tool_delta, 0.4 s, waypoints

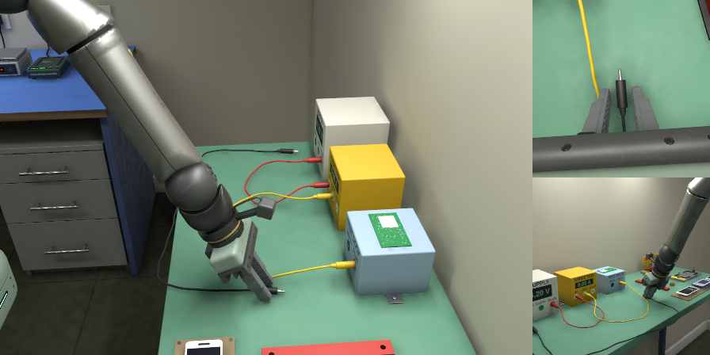R -12 609 624, 47 88 -5, -10 0 -99, 24. Base. Camera 624, -1 53 85, 100 1 0

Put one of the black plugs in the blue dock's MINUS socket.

R499500500500500500476 B500500500
